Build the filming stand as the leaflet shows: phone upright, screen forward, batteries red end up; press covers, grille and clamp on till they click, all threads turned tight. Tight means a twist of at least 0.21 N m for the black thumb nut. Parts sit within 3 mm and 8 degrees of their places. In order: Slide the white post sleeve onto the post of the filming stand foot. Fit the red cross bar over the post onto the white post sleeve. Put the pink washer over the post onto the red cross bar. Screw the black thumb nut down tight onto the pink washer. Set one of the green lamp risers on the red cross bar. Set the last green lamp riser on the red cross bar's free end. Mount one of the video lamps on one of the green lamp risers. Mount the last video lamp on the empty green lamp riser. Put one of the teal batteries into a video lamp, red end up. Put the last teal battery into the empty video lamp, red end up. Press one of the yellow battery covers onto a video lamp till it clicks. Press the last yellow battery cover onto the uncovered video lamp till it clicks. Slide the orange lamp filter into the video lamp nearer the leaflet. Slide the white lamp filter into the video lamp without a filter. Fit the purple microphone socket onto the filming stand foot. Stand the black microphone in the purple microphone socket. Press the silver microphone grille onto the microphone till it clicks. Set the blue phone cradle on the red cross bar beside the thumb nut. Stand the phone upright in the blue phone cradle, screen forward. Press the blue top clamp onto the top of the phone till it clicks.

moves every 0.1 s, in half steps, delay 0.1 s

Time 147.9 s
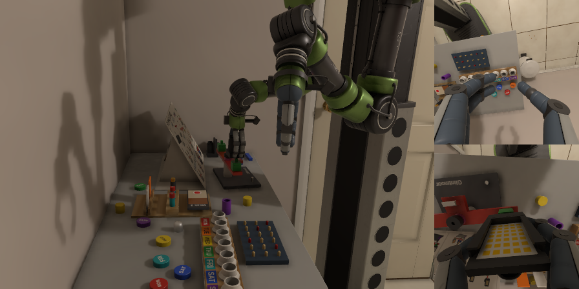C516 R517602588500600498521499402052t500466645i512535646m488535646e592536621 L534550439500600500483500402036t500527646i512474647m488474647e597544493

R502512502
R502512502
R500512500
R502512500
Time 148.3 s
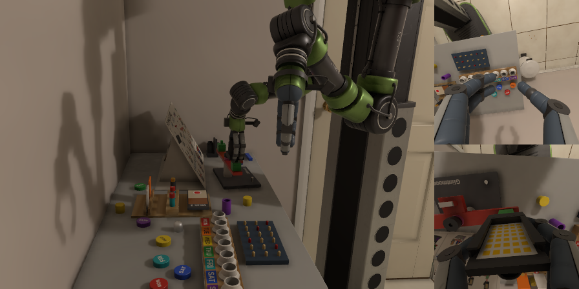C516 R517604589499600498521499402052t500466645i512535646m488535646e592536621 L534550439500600500483500402036t500527646i512474647m488474647e597544493

R502512500
R502512500
R500512500
R500512500
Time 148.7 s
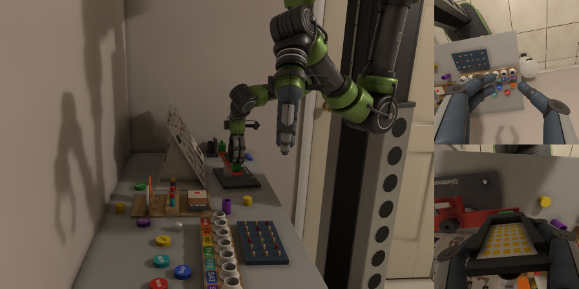C516 R517606589499600498521499402052t500466645i512535646m488535646e592536621 L534550439500600500483500402036t500527646i512474647m488474647e597544493

R502510502
hold
hold
hold
Rt500513498i500488498m500488498
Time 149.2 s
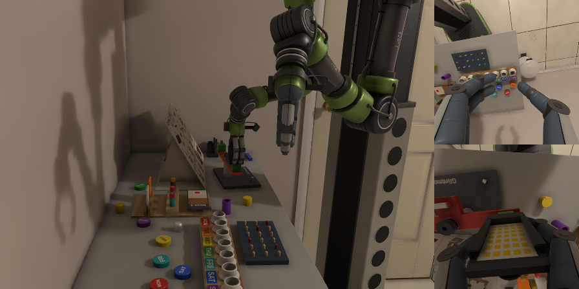C516 R517608589499600498521499402052t500466645i512535646m488535646e591536621 L534550439500600500483500402036t500527646i512474647m488474647e597544493

R502500500t500501500i500499500m500499500
Rt500499500i500501500m500501500
Rt500498500i500503500m500503500
Rt500498500i500503500m500503500
Rt500498500
Ri500501500m500501500
hold
R502492502t500498500
R502478502
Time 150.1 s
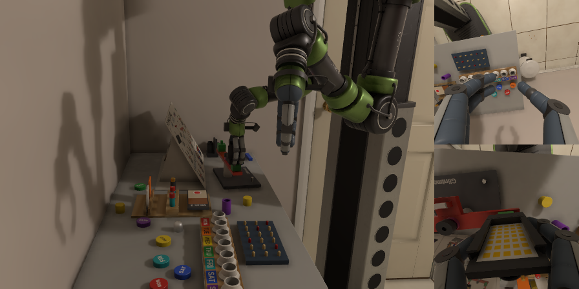C516 R517608588499600498521499402060t500462645i512539646m488539647e591536621 L534550439500600500483500402036t500527646i512474647m488474647e597544493

R502458502
R502438500t500499501
R500416502
R495396505502502500500
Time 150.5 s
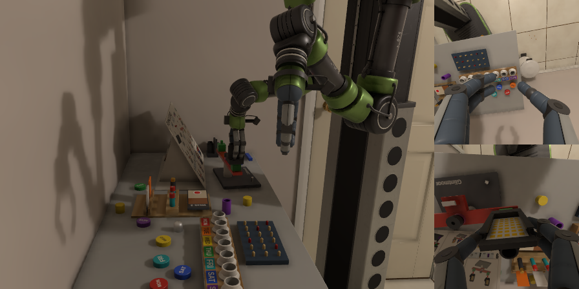C516 R517600589499600498521499402061t500460645i512539646m488539647e592536621 L534550439500600500483500402036t500527646i512474647m488474647e597544493

R476394522500512500500
R448404546500526502500
R423428575500538502500
R410454593501548504500
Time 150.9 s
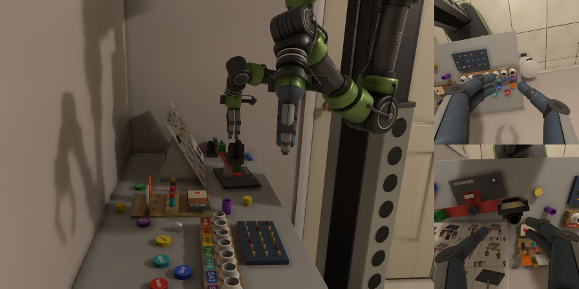C516 R512582593498600498512498401062t500460646i512539646m488539647e592537616 L535550439500600500483500402036t500527646i512474647m488474647e597544493

R407476609503552505500
R410494617503556505500
R417506624503558505500
R428516630503562505500
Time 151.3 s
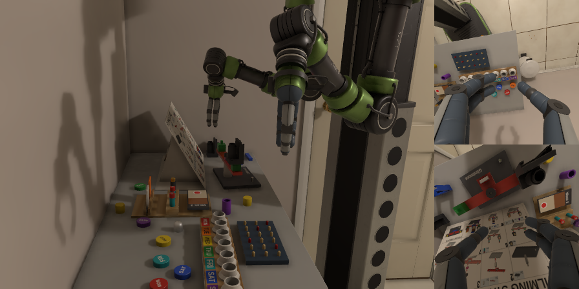C516 R496578612496600499480499402062t500460646i512539646m488539647e581542601 L534550439500600500483500402036t500527646i512474647m488474647e597544493

R439524636503562505500
R453528638505562505500
R465534640505562505500
R479538642506562503500
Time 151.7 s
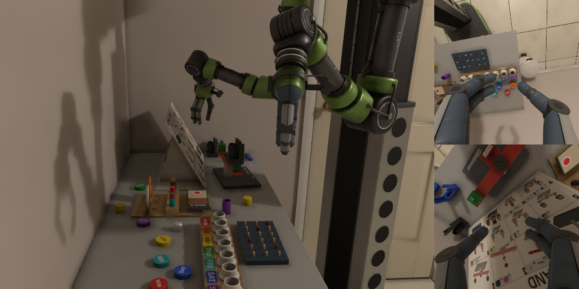C516 R485582635494600503446499416062t500460646i512539646m488539647e563544598 L534550439500600500483500402036t500527646i512474647m488474647e597544493

R493542643506562503500
R505544643506560503500
R516548640506560503500
R526550638506556503500
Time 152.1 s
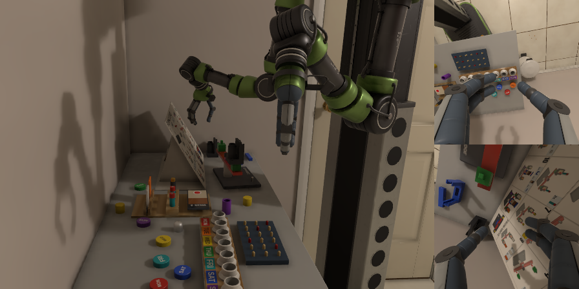C516 R484589660494600507419499441062t500460646i512539646m488539647e549544604 L534550439500600500483500402036t500527646i512474647m488474647e597544493

R533550631506554501500
R539550620506548501500
R540548604506542501500
R539544587504534501500
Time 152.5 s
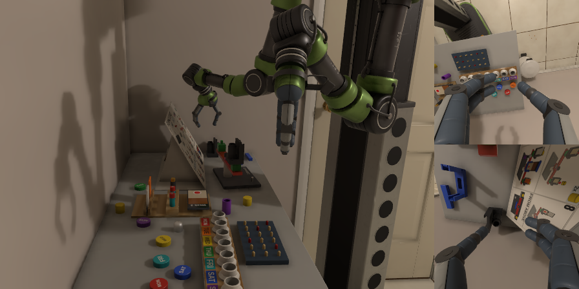C516 R489598683496599511405500470062t500460646i512539646m488539647e541541614 L534550439500600500483500402036t500527646i512474647m488474647e597544493

R534538566504526501500
R525534547502518500500
R518526527502512500500
hold
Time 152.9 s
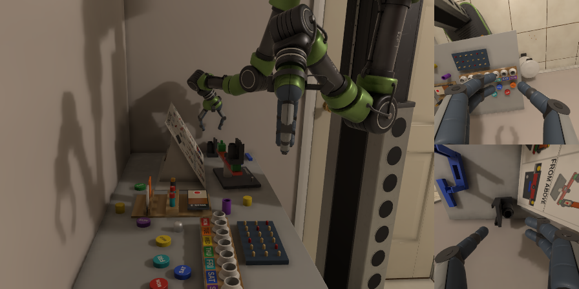C516 R494606695498599513401500485062t500460646i512539646m488539647e537539622 L534550439500600500483500402036t500527646i512474647m488474647e597544493

R506504503
hold
hold
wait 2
R502510500t500503500i500498500m500498500
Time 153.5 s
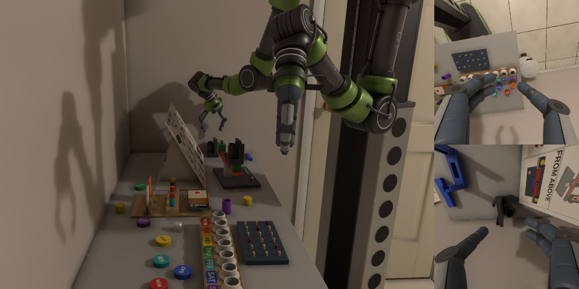C516 R495607696498599514401500486062t500460646i512539646m488539647e537538623 L534550439500600500483500402036t500527646i512474647m488474647e597544493

R502522498t500512498i500491499m500491499
R502538498t500504499i500497500m500497500
R503548496t500514498i500489499m500489499
R503558496t500496501i500502501m500502501
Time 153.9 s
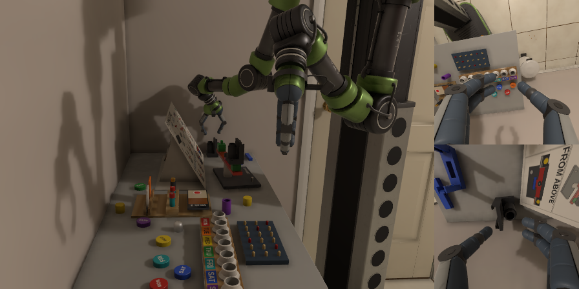C516 R495612696498599514401500486049t500467645i512534646m488534646e536538624 L534550439500600500483500402036t500527646i512474647m488474647e597544493

R503564496
R502562498
R502552498m500502500
R502540498
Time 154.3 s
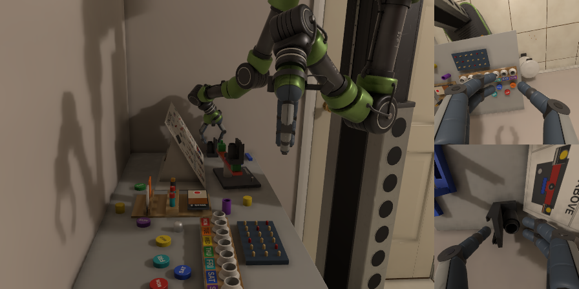C516 R495623695498599514401500486054t500464646i512535647m488535647e534536626 L534550439500600500483500402036t500527646i512474647m488474647e597544493

R504530499
R502516498
hold
R502500498
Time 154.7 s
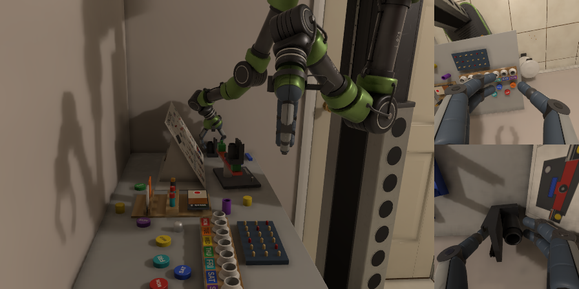C516 R495628695498599514401500486054t500464646i512535647m488535647e532535628 L534550439500600500483500402036t500527646i512474647m488474647e597544493

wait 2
Rt500505500i500495500m500495500
hold
Rt500505500i500495500m500495500
Rt500505500i500494500m500494500
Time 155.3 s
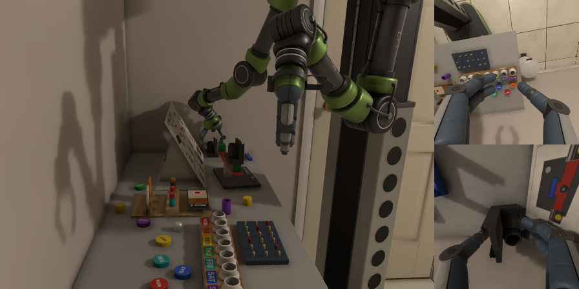C516 R495628695498599514401500486047t500468646i512532647m488532647e532535628 L534550439500600500483500402036t500527646i512474647m488474647e597544493

Rt500505500i500494500m500494500
Rt500505500i500494500m500494500
Rt500505500i500494500m500494500
Rt500505499i500496499m500496499
Rt500515495i500489497m500489497
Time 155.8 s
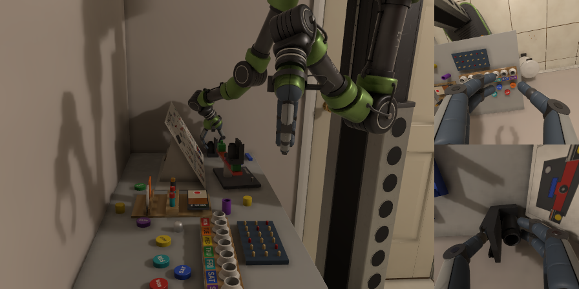C516 R495628695498599514401500486037t500472646i512526647m488526647e532535628 L534550439500600500483500402036t500527646i512474647m488474647e597544493

Rt500525490i500482493m500481493
R502490498t500527488i500479492m500479492
R502476498500498500500t500526489i500478492m500478492
R500456490500492500500m500477492
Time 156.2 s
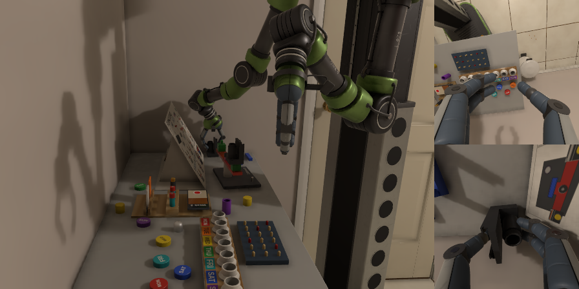C516 R495627695498599514401500486033t500475644i512525646m488526647e532535628 L534550439500600500483500402036t500527646i512474647m488474647e597544493

R498438477500482500500t500525490
R495424457498466500500
R492414436498448500500
R487408415496430499500
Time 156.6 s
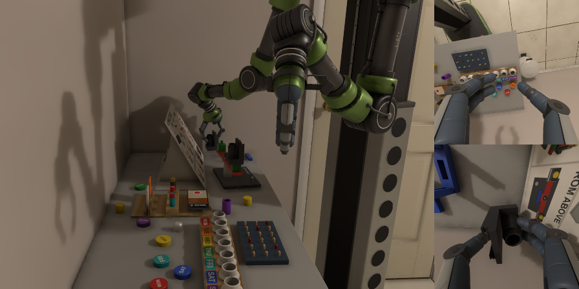C516 R494617691496599513404500473033t500475644i512525646m488526647e537539621 L534550439500600500483500402036t500527646i512474647m488474647e597544493

R484406396496418497500
R482408386496410497500
R481412379496408497500
R481416377497406495500
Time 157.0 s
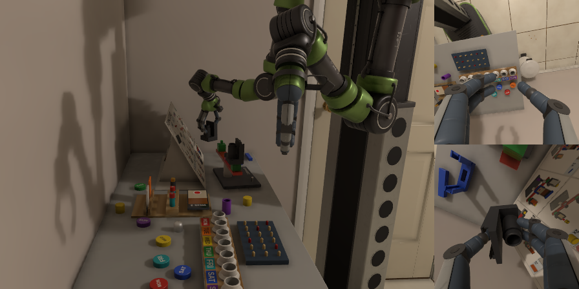C516 R491601672493599508428500430033t500475644i512525646m488526647e550543606 L534550439500600500483500402036t500527646i512474647m488474647e597544493

R480420375497406495500
R478424373499408496500
R478426371498408498500
R476428371499410496500
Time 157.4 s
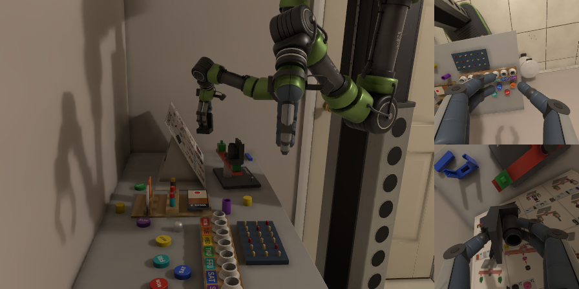C516 R487587650493600502477501403033t500475644i512525646m488526647e563544597 L534550439500600500483500402036t500527646i512474647m488474647e597544493

R477430369499412496500
R475434368499414496500
R475436366498414498500
R475438364498416498500
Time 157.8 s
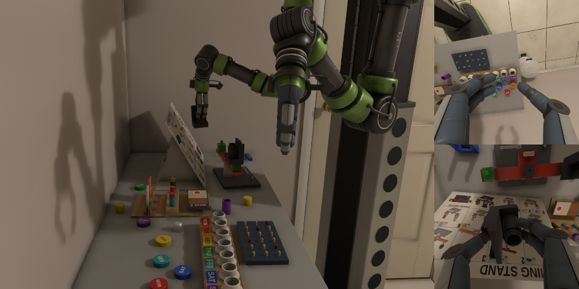C516 R482574627496600500530501404033t500475644i512525646m488526647e571544596 L534550439500600500483500402036t500527646i512474647m488474647e597544493

R474438362498420498500
R474440362501424496500
R474444362501428496500
R474448360500434498500
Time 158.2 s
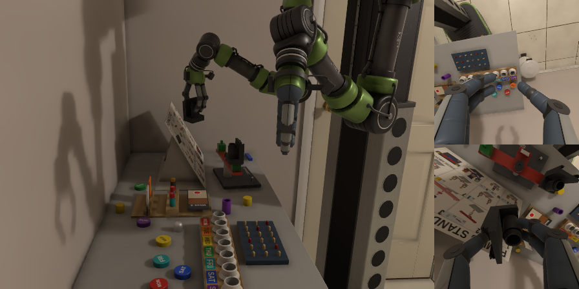C516 R478564603498600499571501429033t500475644i512525646m488526647e570544599 L534550439500600500483500402036t500527646i512474647m488474647e597544493

R472448358500438498500
R474452360498446498500
R475456364498454498500
R477464377498466500500
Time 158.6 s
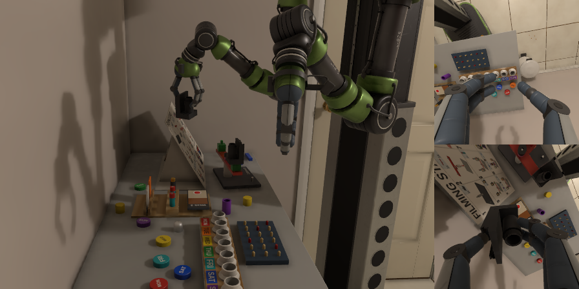C516 R473555579500600500591500459033t500475644i512525646m488526647e560544599 L534550439500600500483500402036t500527646i512474647m488474647e597544493

R481472392498476500500
R485478415498484500500
R490484436
R493488458
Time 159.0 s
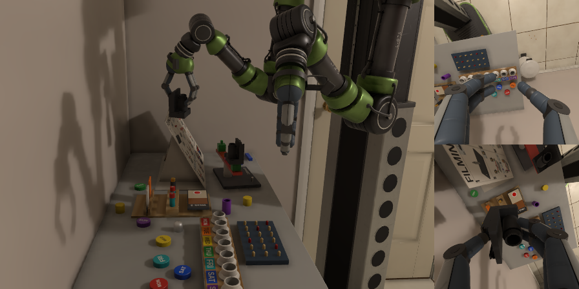C516 R470550561500600500596500473033t500475644i512525646m488526647e549543592 L534550439500600500483500402036t500527646i512474647m488474647e597544493

R498494477
hold
hold
Rt500524491
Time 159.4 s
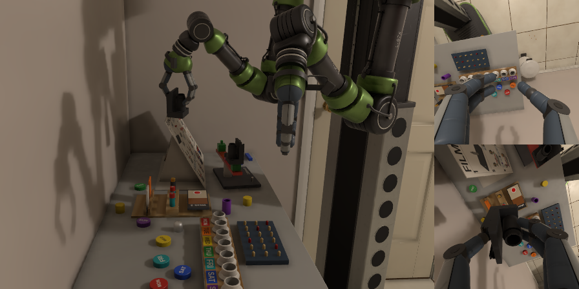C516 R469550556500600500596500474033t500475644i512525646m488526647e546543590 L534550439500600500483500402036t500527646i512474647m488474647e598544493

hold
B500502500
B501510500
R502498500 B502522500
B502534500
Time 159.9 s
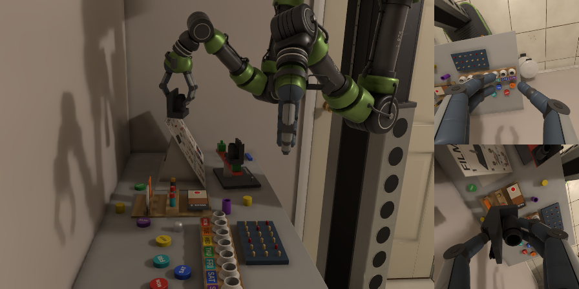C516 R469550555501600499596499474033t500475644i512525646m488526647e546543588 L535550437500600500483500402036t500527646i512474647m488474647e598544492

B503543500
B504550500
B504556500
B504559500
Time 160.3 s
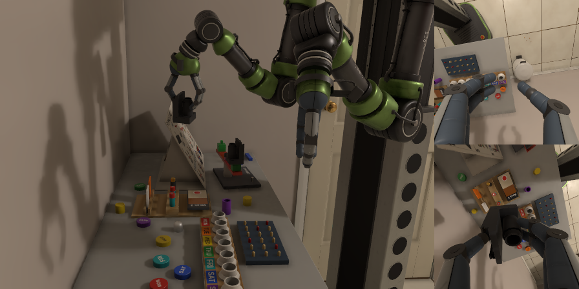C516 R477549535500600500596500474033t500475644i512525646m488526647e552543571 L543550417500600500483500402036t500527646i512474647m488474647e604544475

B504559500
B504557500
B504554500
B504549501
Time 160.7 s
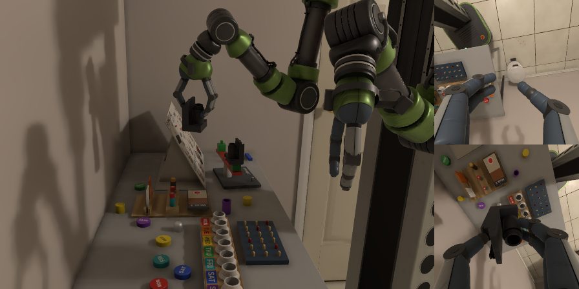C516 R486549511500600500596500474033t500475644i512525646m488526647e562543547 L552550393500600500483500402036t500527646i512474647m488474647e614544451

R501498504500498500500 B503541501
B502531500
B501520500
R498500512 B501509500
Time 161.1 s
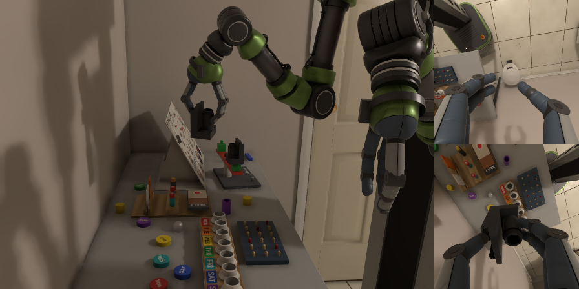C516 R492549494500600500597500475033t500475644i512525646m488526647e568543530 L558550376500600501483501402036t500527646i512474647m488474647e620544433

hold
hold
hold
hold
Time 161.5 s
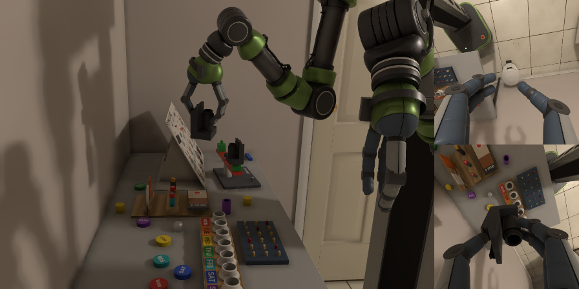C516 R492550495501600500597499475033t500475644i512525646m488526647e569543528 L557550377500600500483500402036t500527646i512474647m488474647e621544431

hold
R506502513
R506506535500502500500
R506514564500506500500
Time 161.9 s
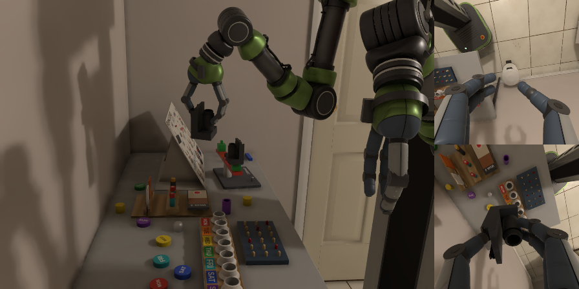C516 R492550495500600500597500475033t500475644i512525646m488526647e569543528 L558550376500600501483501401036t500527646i512474647m488474647e621544431

R507518584500510500500
R509522605498518502500
R512524624498528502500
R514526638498540502500
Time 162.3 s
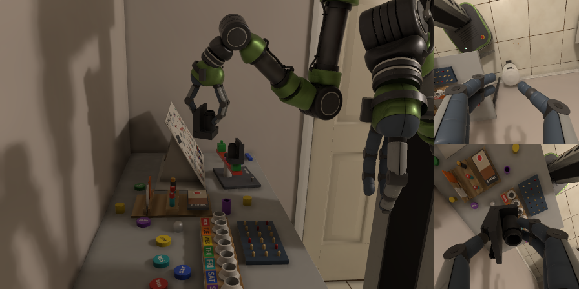C516 R493553510500600499594499467033t500475644i512525646m488526647e575544533 L558550377500600500483500401036t500527646i512474647m488474647e621544431

R514528648500548500500
R516528652500556502500t500524492m500476491
R515528654500562502500
R515526656500568502500
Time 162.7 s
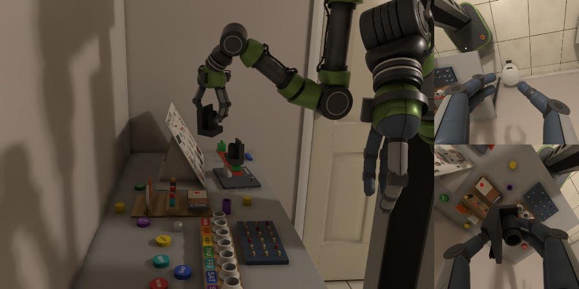C516 R495558536499600497581499441033t500475645i512525646m488525647e584544537 L558550376500600500483500401036t500527646i512474647m488474647e621544431

R515526656498574502500
R515526656499578504500
R515526656499582504500
R515526656501586504500
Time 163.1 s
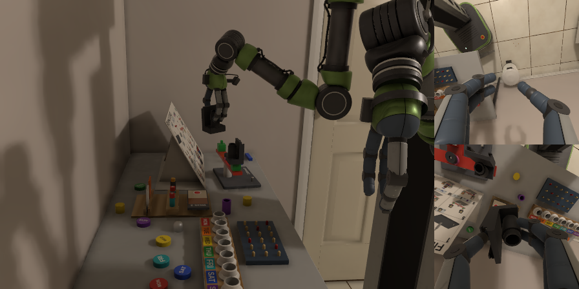C516 R498563563496600496547498412033t500474645i512525646m488525646e585544536 L558550377500600500483500401036t500527646i512474647m488474647e621544431

R515526656501590504500
R513526656501592504500
R513528654501594504500
R513530654503598505500
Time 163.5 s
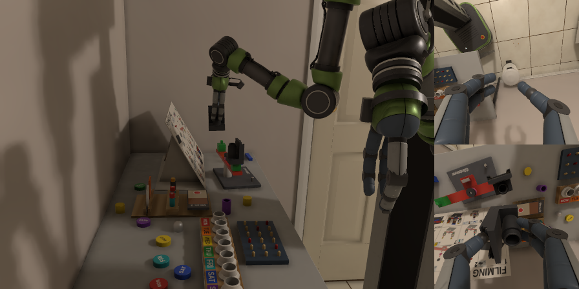C516 R500568590492600498495498400033t500474645i512525646m488525646e578544539 L558550377500600500483500401036t500527646i512474647m488474647e621544431

R513532654503600505500
R513534654503602505500
R514538652504602503500
R513542644506600503500
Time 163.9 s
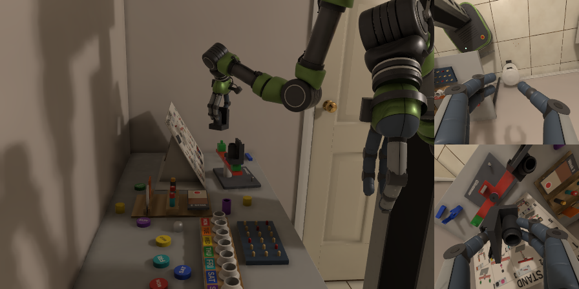C516 R502575617490599504439497421033t500474645i512525646m488525646e565542549 L558550377500600500483500401036t500527646i512474647m488474647e621544431

R513546634506594503500
R510550611506580501500
R510550587504564501500
R507548556504542501500
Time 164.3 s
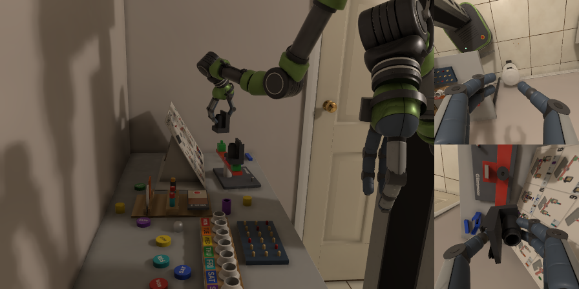C516 R504584640493599511407498464033t500474645i512525646m488525646e554535565 L558550377500600500483500401036t500527646i512474647m488474647e621544431

R507540532504526501500
R504526513502512500500
hold
hold
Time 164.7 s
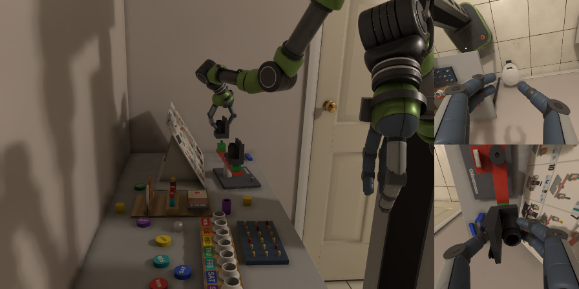C516 R505591646495599513402498479033t500474645i512525646m488525646e549531572 L558550377500600500483500401036t500527646i512474647m488474647e621544431

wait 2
R502500500
R500504500498500498500
R498506500496498497500
R498506500
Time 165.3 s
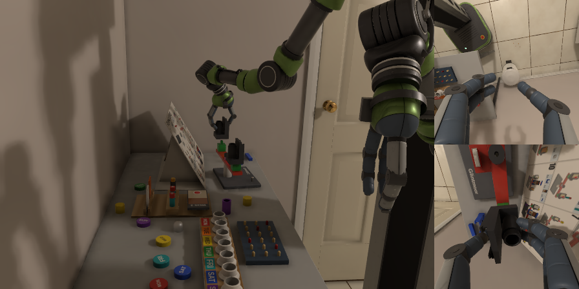C516 R504592646496599513402498479033t500474645i512525646m488525646e549530572 L558550377500600500483500402036t500527646i512474647m488474647e621544431

R500506500
R502508500
R502508498
R502510498
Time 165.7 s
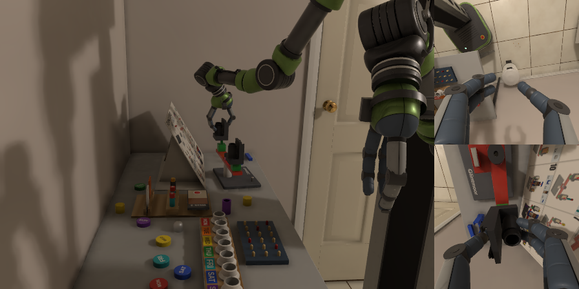C516 R504593646496599512402499478033t500474645i512525646m488525646e548529573 L558550377500600500483500401036t500527646i512474647m488474647e621544431

R502508498
R502510498
R502510498
R502510498
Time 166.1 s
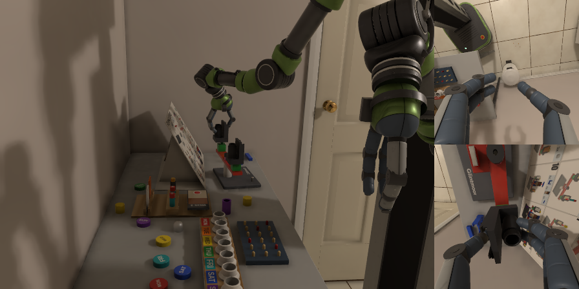C516 R504595646496599512402499478033t500474645i512525646m488525646e548529574 L558550377500600500483500401036t500527646i512474647m488474647e621544431

R502508500
R504508501500500500500
R504510501
R502510498
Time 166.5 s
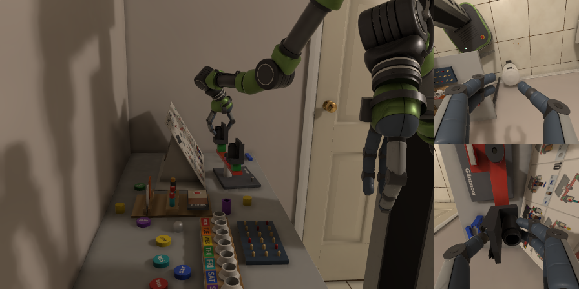C516 R504598646496599512402499478033t500474645i512525646m488525646e547529574 L558550377500600500483500401036t500527646i512474647m488474647e621544431

hold
R502500498
hold
hold
Rt500513496i500489497m500488497
